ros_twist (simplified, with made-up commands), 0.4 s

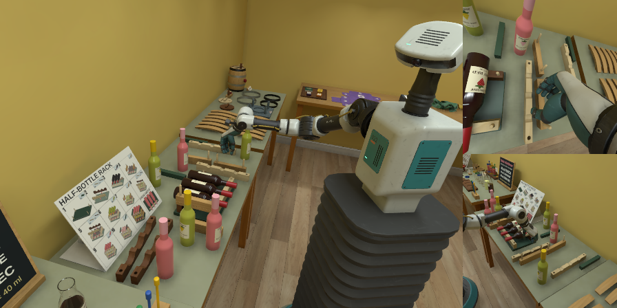R 408 -650 151, -2 28 -96, 59 -77 -24, 34, tips 15 22 124, 21 71 125, 4 72 126, -12 72 122, -27 74 109. Base. Camera 625 714 902, -15 -86 -48, -99 13 7

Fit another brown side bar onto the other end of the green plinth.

twist: {linear: {x: -0.016, y: -0.042, z: -0.047}, angular: {x: -0.09, y: 0.01, z: -0.65}}
gripper: {position: 0.033}
thumb: {thumb_x: 0.000, thumb_y: 0.000, thumb_z: 0.000}
index: {index_x: 0.000, index_y: 0.000, index_z: 0.000}
middle: {middle_x: 0.000, middle_y: 0.000, middle_z: 0.000}
ring: {ring_x: 0.000, ring_y: 0.000, ring_z: 0.000}
little: {little_x: 0.000, little_y: 0.000, little_z: 0.000}
cmd_vel: {linear: {x: 0.000, y: 0.000}, angular: {z: 0.000}}
